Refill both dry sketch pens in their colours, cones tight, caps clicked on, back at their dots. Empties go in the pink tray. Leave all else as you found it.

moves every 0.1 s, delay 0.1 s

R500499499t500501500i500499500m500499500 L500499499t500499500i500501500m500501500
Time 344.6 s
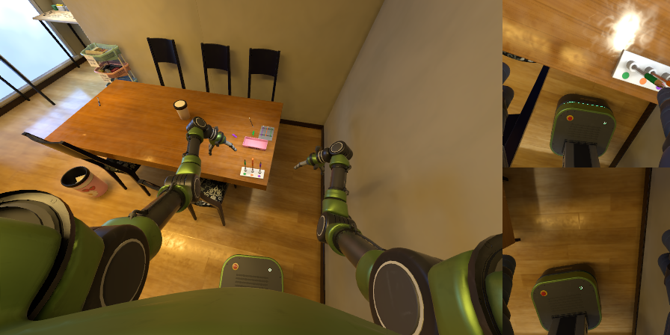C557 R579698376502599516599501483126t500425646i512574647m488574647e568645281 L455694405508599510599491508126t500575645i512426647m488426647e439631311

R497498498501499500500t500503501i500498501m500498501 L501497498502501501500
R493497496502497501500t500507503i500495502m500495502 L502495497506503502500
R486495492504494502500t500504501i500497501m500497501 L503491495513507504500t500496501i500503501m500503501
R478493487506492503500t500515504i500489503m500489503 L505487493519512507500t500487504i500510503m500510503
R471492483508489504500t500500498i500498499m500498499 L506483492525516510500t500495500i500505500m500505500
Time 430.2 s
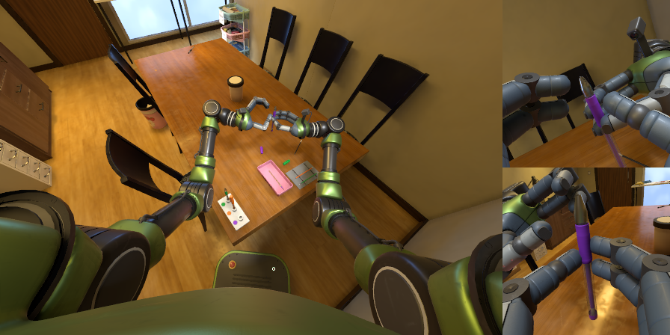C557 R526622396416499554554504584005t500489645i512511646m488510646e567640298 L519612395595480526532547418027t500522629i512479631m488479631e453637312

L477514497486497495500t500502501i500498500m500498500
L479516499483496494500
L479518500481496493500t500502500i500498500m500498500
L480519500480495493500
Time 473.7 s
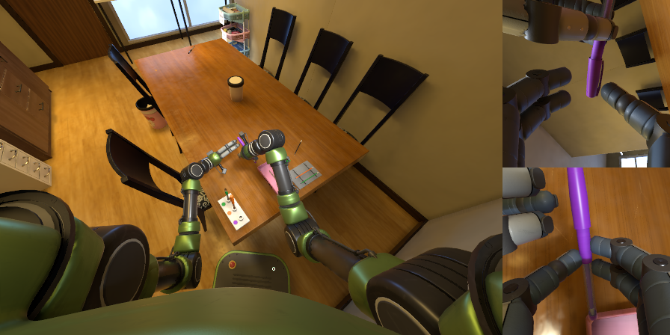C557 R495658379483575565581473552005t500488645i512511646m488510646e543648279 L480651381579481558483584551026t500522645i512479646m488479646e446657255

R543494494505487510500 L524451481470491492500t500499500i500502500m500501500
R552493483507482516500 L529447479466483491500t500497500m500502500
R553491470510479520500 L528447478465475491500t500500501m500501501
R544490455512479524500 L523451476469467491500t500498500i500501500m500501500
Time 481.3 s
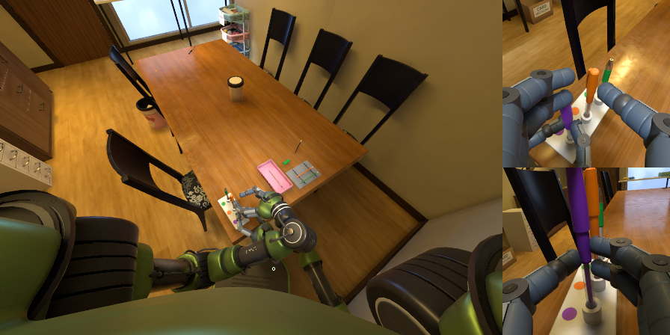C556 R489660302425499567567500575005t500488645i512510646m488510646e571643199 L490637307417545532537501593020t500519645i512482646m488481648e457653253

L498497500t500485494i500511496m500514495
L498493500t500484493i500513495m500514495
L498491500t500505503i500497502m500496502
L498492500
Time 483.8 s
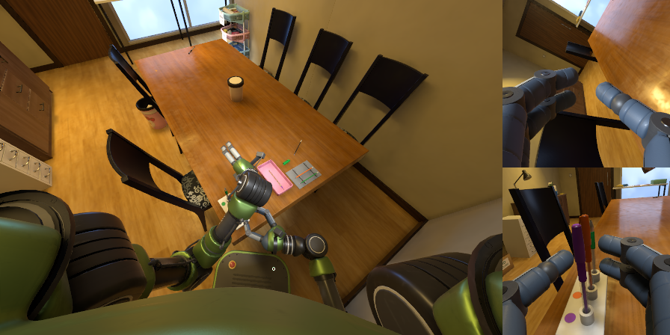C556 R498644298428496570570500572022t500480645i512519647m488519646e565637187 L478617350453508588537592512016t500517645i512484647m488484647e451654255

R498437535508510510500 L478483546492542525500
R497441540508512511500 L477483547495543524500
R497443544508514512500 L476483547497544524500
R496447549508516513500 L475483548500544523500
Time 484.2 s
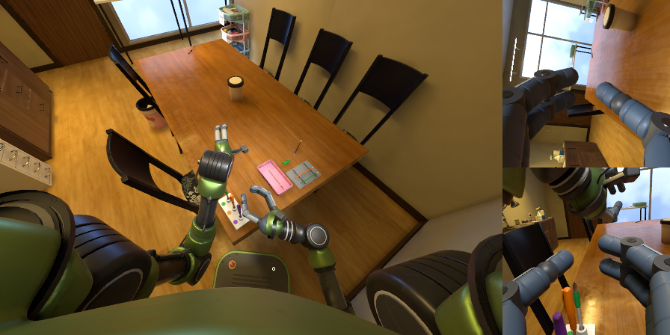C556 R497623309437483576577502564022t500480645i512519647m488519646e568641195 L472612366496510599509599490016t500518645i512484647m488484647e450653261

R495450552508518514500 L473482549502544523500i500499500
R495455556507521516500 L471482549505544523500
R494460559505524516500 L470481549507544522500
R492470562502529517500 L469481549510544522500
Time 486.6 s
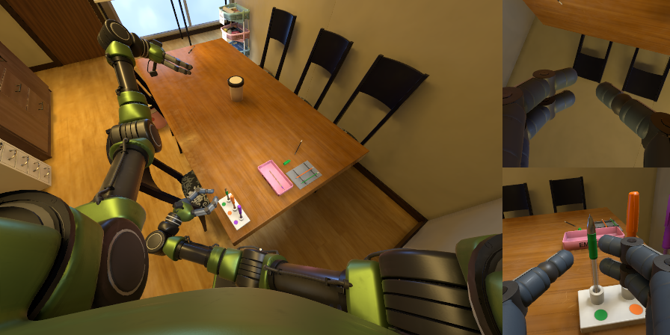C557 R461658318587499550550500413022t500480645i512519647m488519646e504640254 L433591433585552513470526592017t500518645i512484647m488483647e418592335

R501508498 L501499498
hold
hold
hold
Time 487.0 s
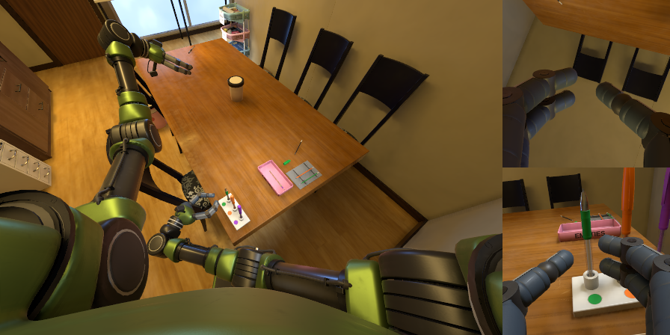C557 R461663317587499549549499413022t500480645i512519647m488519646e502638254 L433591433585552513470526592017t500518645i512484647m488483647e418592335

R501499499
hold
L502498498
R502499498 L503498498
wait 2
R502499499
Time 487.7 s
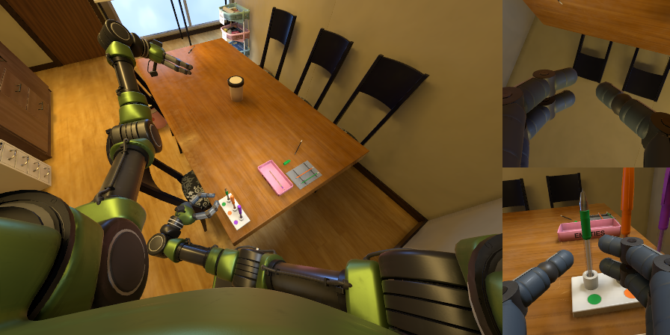C557 R461662316587500549549499413022t500480645i512519647m488519646e502638254 L433591433585552513470526592017t500518645i512484647m488483647e418593335

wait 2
R504499501
R508499503
R514499506
R518498508500500501500
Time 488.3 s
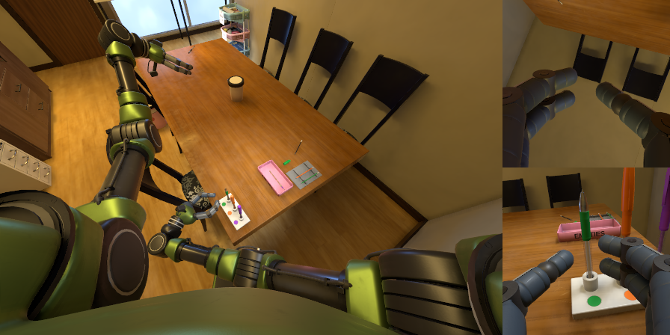C557 R462662317587500549549499413022t500480645i512519647m488519646e504639254 L433591433585552513470526592017t500518645i512484647m488483647e418593335

R520498509
R520499510
R519499509501500500500
R516499508
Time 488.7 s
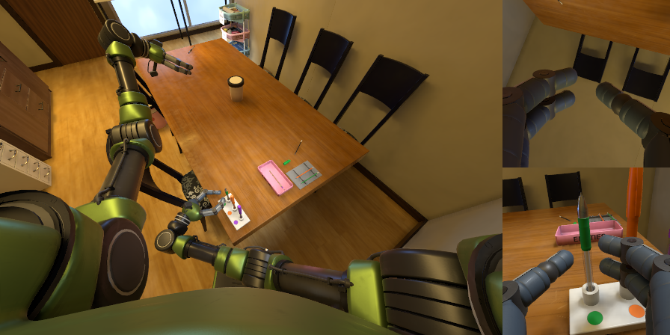C557 R468662320587501549549500413022t500480645i512519647m488519646e510643254 L433591433585552513470526592017t500518645i512484647m488483647e418593335

R512499505
R509499503
hold
R503500500
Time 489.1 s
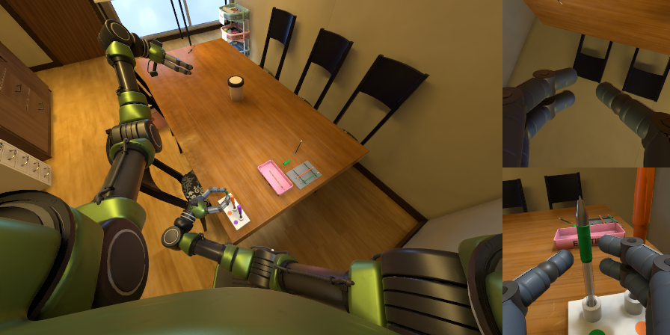C557 R472662322587500549549500413022t500480645i512519647m488519646e514645254 L433591433585552513470526592017t500518645i512484647m488483647e418593335

hold
hold
Rt500504500i500495500m500496500
hold
R501499499i500495500m500496500
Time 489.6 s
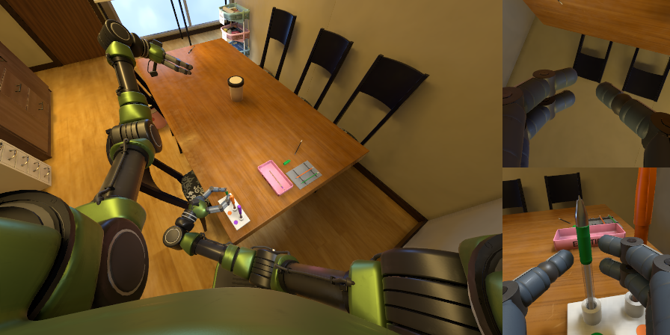C557 R473662323587500549549500413021t500480645i512519647m488519646e514646254 L433591433585552513470526592017t500518645i512484647m488483647e418593335

Rt500504500i500495500m500495500
Rt500504500i500495500
Rt500504500i500495500m500495500
Rt500504500i500494500m500495500
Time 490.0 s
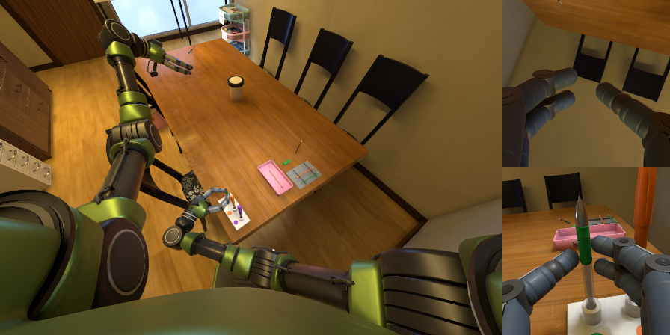C557 R473662323587500549549500413010t500485645i512513647m488513646e514646254 L433591433585552513470526592017t500518645i512484647m488483647e418593335

Rt500499500i500499499m500495500
Rt500503499i500497498m500498499
Rt500510496i500492496m500494497
Rt500517492i500488495m500490495
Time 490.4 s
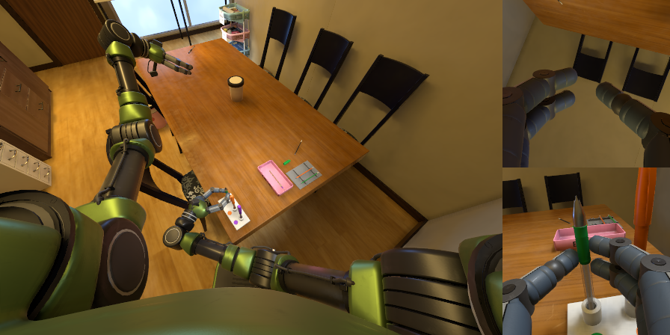C557 R473662323587500549549500413008t500485646i512511647m488510647e514646254 L433591433585552513470526592017t500518645i512484647m488483647e418593335

Rt500517492i500487495m500489495
Rm500488495
Ri500486494
hold
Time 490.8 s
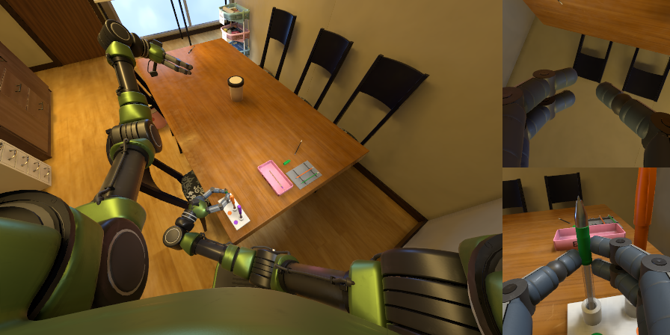C557 R473662323587500549549500413005t500488644i512510647m488510646e514646254 L433591433585552513470526592017t500518645i512484647m488483647e418593335

hold
R501496499
R501492499
R501483500
R501475501500499499500
R502466506500495498500
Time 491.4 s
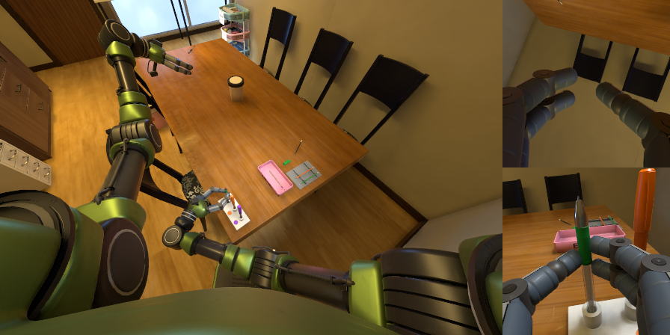C557 R473660323587500549549500413005t500488644i512510647m488510646e515646254 L433591433585552513470526592017t500518645i512484647m488483647e418593335

R502460511501491495500
R502453520503485493500
R502447526506481491500
R502442530511477490500
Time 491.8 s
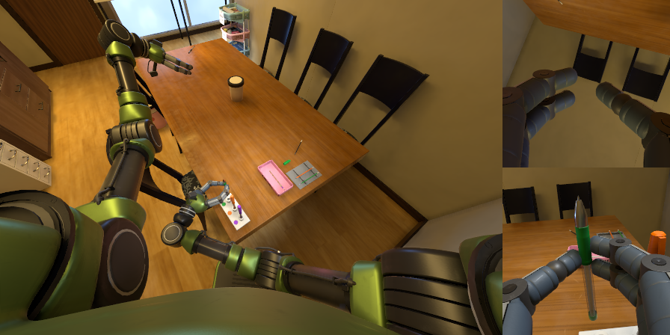C557 R473648327582496557556499418005t500488644i512510647m488510646e519648253 L433591433585552513470526592017t500518645i512484647m488483647e418593335

R501439529515475490500
R501435526519474491500
R501432521522474492500
R503429515525474492500
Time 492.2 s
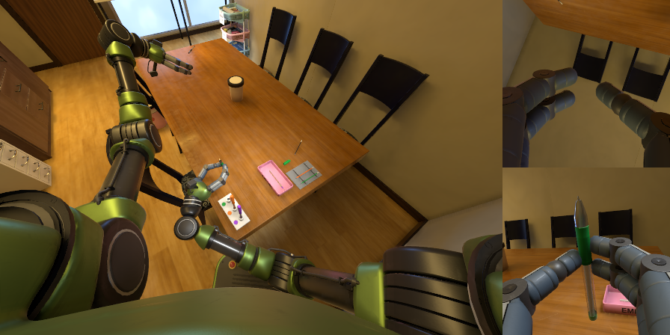C557 R473628337563479575576502436005t500488644i512510647m488510646e530652252 L433591433585552513470526592017t500518645i512484647m488483647e418593335

R504429511527474491500
R505430509528473487500
R505433509527473482500
R504445515523474475500
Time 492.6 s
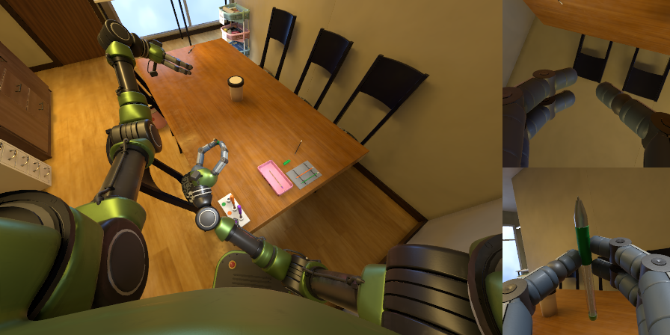C557 R473603342537452579592509463005t500488644i512510647m488510646e541655250 L433591433585552513470526592017t500518645i512484647m488483647e417593335

R503460522519476468500
R502483534511479462500
R502503543504483459500 L502499498
R505524551497488459500 L505503495502499500500
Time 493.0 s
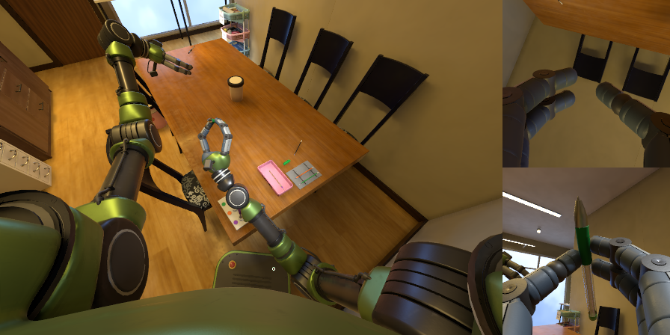C557 R472588349496429570598484489005t500488644i512510647m488510646e548656250 L433591433585552513470526592017t500518645i512484647m488483647e417593335

R508538554492492461500 L509508492503498500500
R512545554489495465500t500514494m500487494 L516519486506496501500
R514549552487497468500 L523528480508495501500
R517550549486498471500 L530537473511493501500
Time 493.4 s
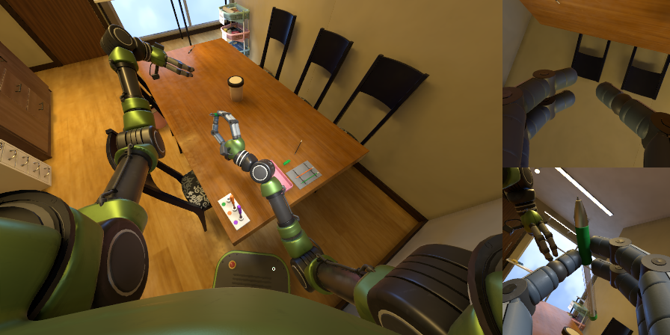C557 R473598367458443571581442502005t500488644i512510647m488510646e548655258 L435593431584552516468523592017t500518645i512484647m488483647e419599332

R519551546486498473500 L535542469512492501500
R521551544485498475500 L538545466513492501500
R522551542485497475500 L539546466513492501500
R523552541486496475500 L539547466514492501500
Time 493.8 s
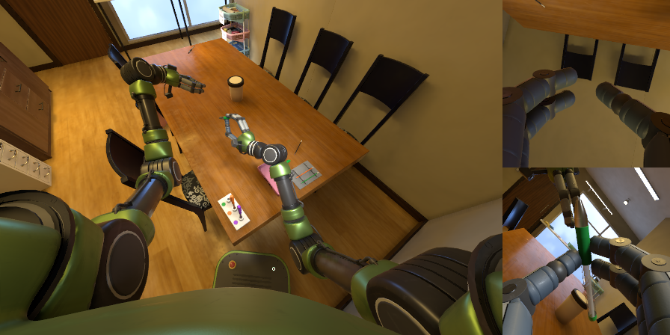C557 R478616383442471576559420515005t500488644i512510646m488510646e547652268 L446607423581550530459511591017t500518645i512484647m488483647e427624319

R524553540486495475500 L538547466514492501500
R524554538486493476500 L539548466514492501500
R522553536487491477500 L538547466514491501500
R520551533489490479500 L538547467513491501500
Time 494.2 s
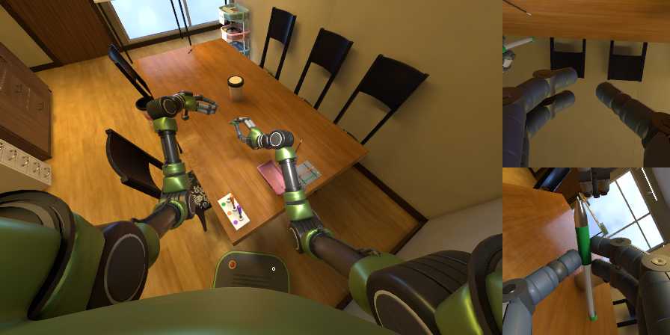C557 R485632396434497575536411528005t500488645i512510646m488510646e547647282 L456621413577546544452498587017t500518645i512484647m488483647e437643298

R516546529491489482500 L537546468513492501500
R512536521493490486500 L534542470512493501500
R508525514495493491500 L530537474511494501500
R504513507497496494500 L522527480508495501500
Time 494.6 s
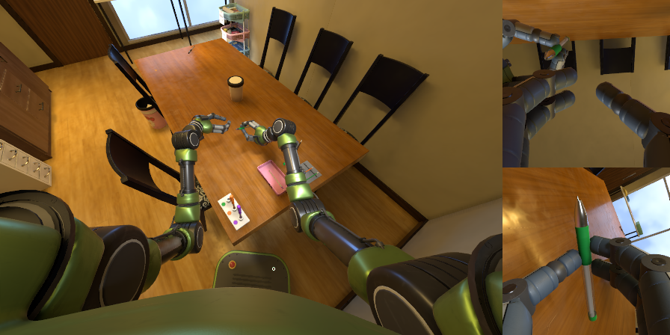C557 R491651408427523564509410543005t500488645i512510646m488510646e547639295 L470639402571539559442483580017t500518645i512484647m488483647e445654275

L515518486506496501500
L508509492
R500500499500500500500
hold
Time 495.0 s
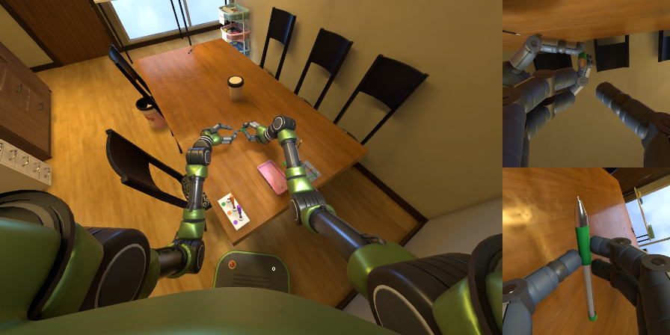C557 R492655410426529561503411545005t500488645i512510646m488510646e547636299 L476646397567535566438476575017t500518645i512483647m488483647e447656264

L501500499
hold
hold
L502500501
L504501503
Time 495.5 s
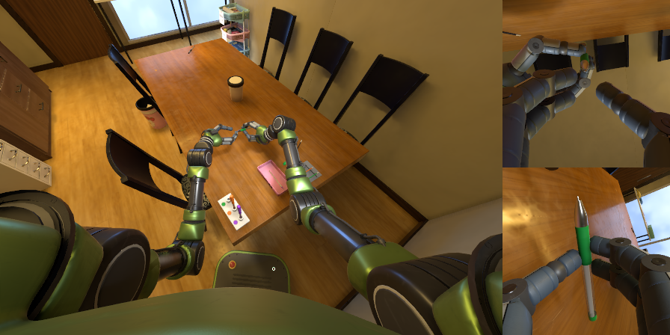C557 R492655410426529561503411545005t500488645i512510646m488510646e547637299 L476647397567534566438476575017t500518645i512483647m488483647e447656264

L508503507500501499500
L512505510
L514507512
L514507512
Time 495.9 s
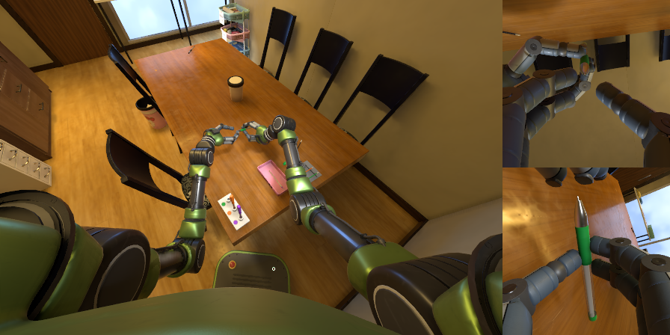C557 R492655410426529561503411545005t500488645i512510646m488510646e547637299 L479648399567534566439476575017t500518645i512483647m488483647e447656266

L512506511
L510504509
L508503506
L505502504t500496500i500504500m500504500
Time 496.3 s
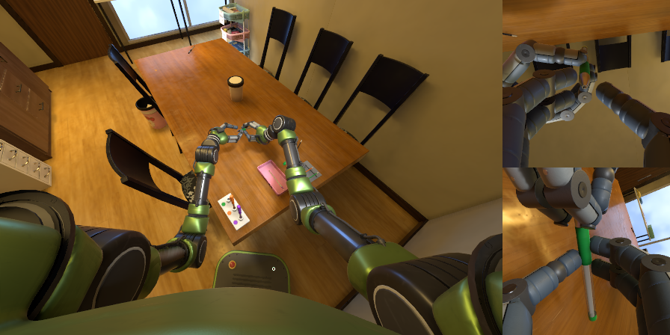C557 R492655410426529561503411545005t500488645i512510646m488510646e547637299 L483650403568534565439476576017t500518645i512483647m488483647e448655269

Lt500495500i500505500m500505500
Li500505500m500505500
Lt500495500i500505500m500505500
Lt500495500i500506500m500505500
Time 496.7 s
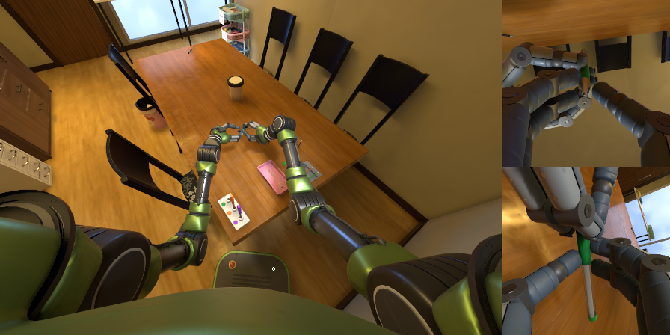C557 R492655410426529561503411545005t500488645i512510647m488510646e547637299 L484651405568534565439476575010t500513645i512487647m488487647e448655270

Lt500495500i500500499m500505500
Lt500499500m500506500
Lt500499500i500503499m500501500
Lt500496498i500508498m500503498
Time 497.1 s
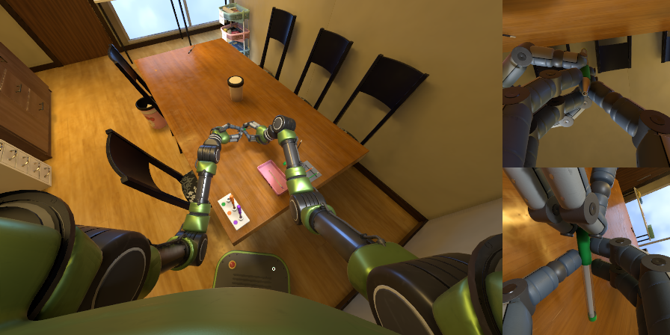C557 R492655410426529561503411545005t500488645i512510646m488510646e547637299 L484651405568534565439476575003t500510646i512488647m488492647e448655270

Lt500491496i500511497m500505497
L501499499499500499500t500489495i500511496m500506497
L500499499495498495500
L500499500490495490500i500512496
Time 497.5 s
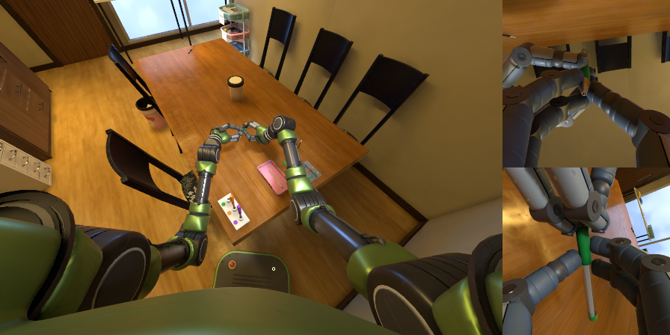C557 R492655410426529561503411545005t500488645i512510646m488510646e547637299 L484651405568534565439477576000t500508645i512489647m488497645e448655270

L499499500484492485500t500492496
L499499500480490481500
L499499500475487476500
L499500501470485472500
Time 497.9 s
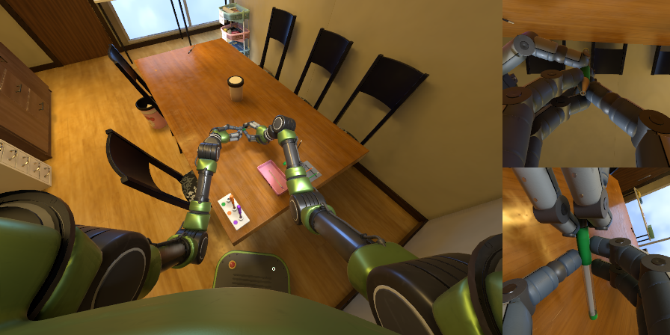C557 R492655410426529561503411545005t500488645i512510646m488510646e547637299 L484651405568534565432498573000t500507644i512489647m488497644e449654272

L498500501465483467500
L498501501461481463500
L498501500458479460500
L498501500456478459500
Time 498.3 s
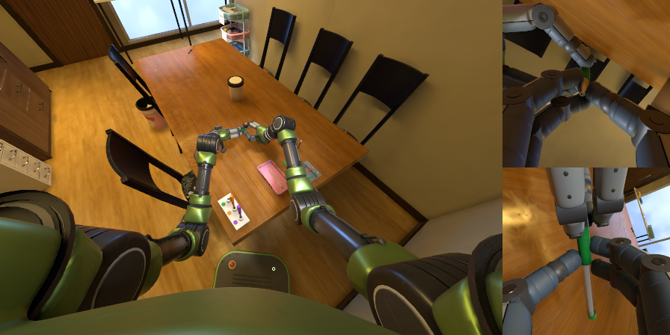C557 R492655410426529561503411545005t500488645i512510646m488510646e547636299 L483651405568533565428548551000t500507644i512489647m488497644e449653278

L498501499456479459500
L498501499456479459500
L499502499456479459500
L499502498456479459500
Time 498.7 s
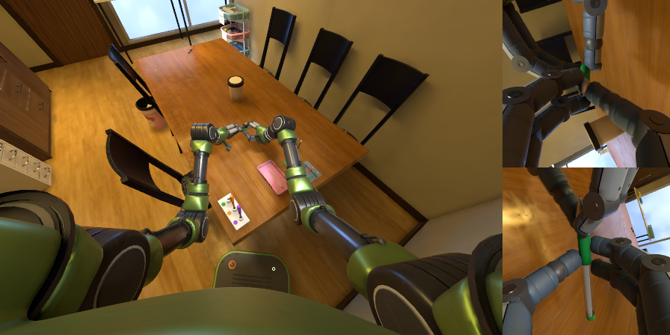C557 R492655410426529561503411545005t500488645i512510647m488510646e547636299 L483652405568533566456590500000t500507644i512489647m488497644e448649288

L500502498456479459500
L500501497456479458500
L501501497456479458500
L501501497456479458500
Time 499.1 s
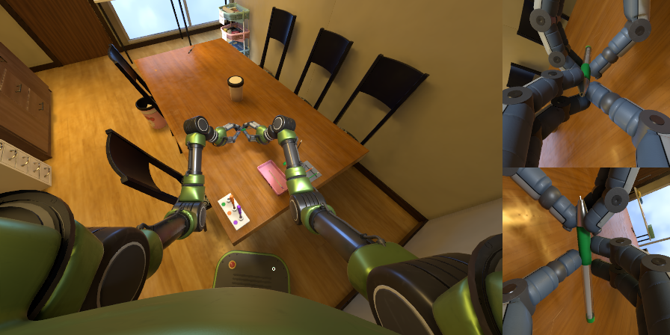C557 R492655410426529561503411545005t500488645i512510647m488509646e547636299 L482653405567534566506586449000t500507644i512489647m488497644e445646294

L502500497457479458500
L502500496457479458500
L502500496457479458500
L502499496456479458500t500493497i500513494
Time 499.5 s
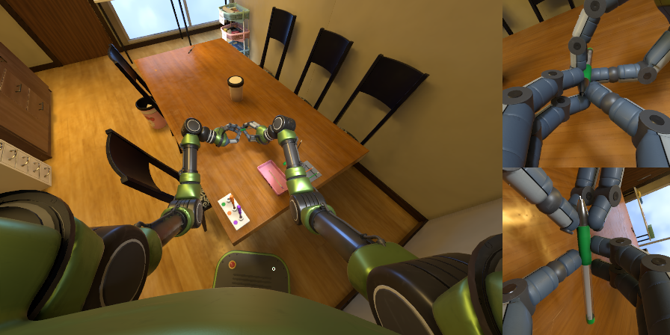C557 R492655410426529561503411545005t500488645i512510647m488509646e547637299 L483653404567534566554538425000t500507644i512489647m488497644e443645296

L502499497456479458500
L502498497456479458500
L502498497457478458500
L503497497457478459500
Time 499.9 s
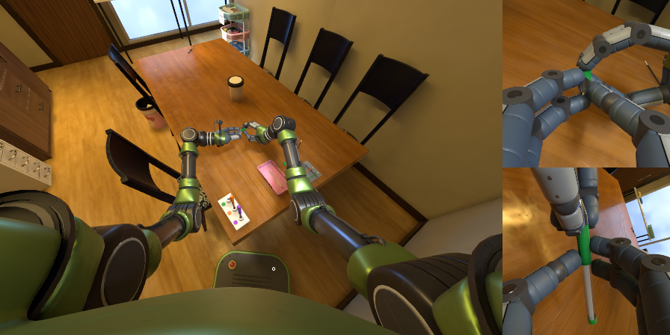C557 R492655410426529561503411545005t500488645i512510647m488509646e547637299 L484653403568534565573469439000t500508644i512490647m488498644e442647292

L503497498457478459500
L502497498458479459500
L501497498463481463500
L501497498470484470500t500494498i500509496
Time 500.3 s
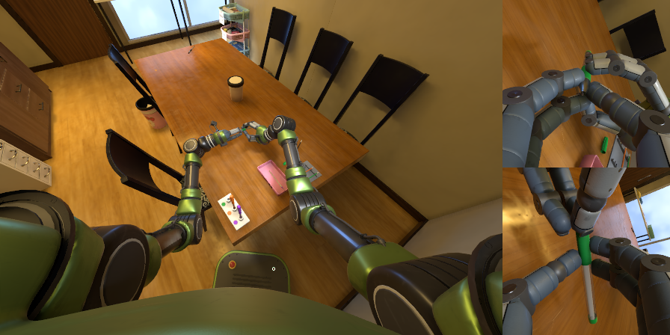C557 R492655410426529561503411545005t500488645i512510647m488509646e547637299 L484652403568535565555418486000t500508645i512490647m488498644e444651283

L501497499481490481500t500498499i500503499m500501500
Lt500501500i500499500m500499500
L501499499497498497500t500502500i500498500m500497500
Lt500503500i500497500m500496500
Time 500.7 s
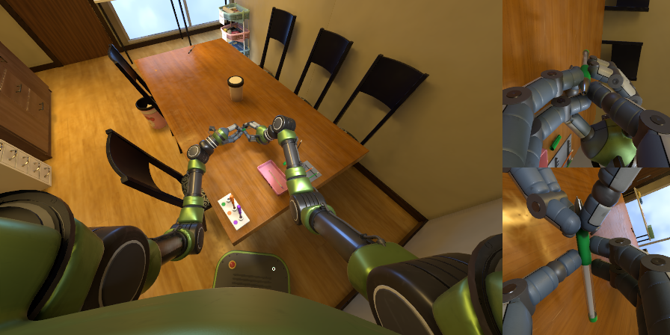C557 R492655410426529561503411545005t500488645i512510647m488510646e547637299 L484652403568534565531406517000t500509645i512489647m488498644e445653277

Lt500504499i500496499m500495500
Lt500508500i500494499m500490501
Li500496500m500490502
Lt500504501i500498500m500491502
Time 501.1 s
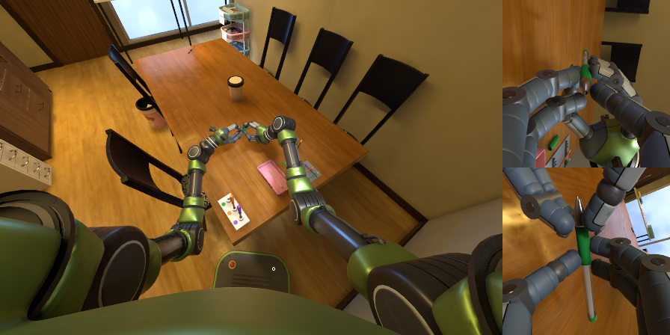C557 R492655410426529561503411545005t500488645i512510647m488510646e547637299 L485652403568534565530406518008t500513645i512485647m488492644e445653277

hold
L500499499502501501500
L500500499510505509500
L500501499520510519500
